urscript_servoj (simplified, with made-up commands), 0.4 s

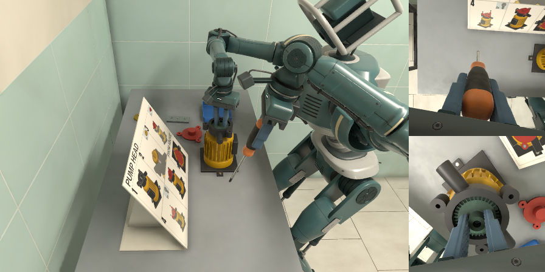R joints 95 31 -86 113 -83 95 28, 380 -78 180, -2 0 -100, 82 -57 -1, 22. L joints 145 63 -109 108 -64 98 26, 398 291 383, 25 -9 -96, -33 -94 0, 29. Torso joints 323. Base. Camera 644 824 808, -18 -78 -59, -98 20 3
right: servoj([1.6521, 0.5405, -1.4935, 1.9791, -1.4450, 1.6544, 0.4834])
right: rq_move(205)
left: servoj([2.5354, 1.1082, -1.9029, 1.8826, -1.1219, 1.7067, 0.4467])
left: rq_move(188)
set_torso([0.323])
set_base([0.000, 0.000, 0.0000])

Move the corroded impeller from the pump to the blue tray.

right: servoj([1.6555, 0.5477, -1.4752, 1.9693, -1.4199, 1.6594, 0.4708])
right: rq_move(255)
left: servoj([2.5368, 1.1127, -1.9028, 1.8891, -1.1231, 1.7056, 0.4491])
left: rq_move(255)
set_torso([0.324])
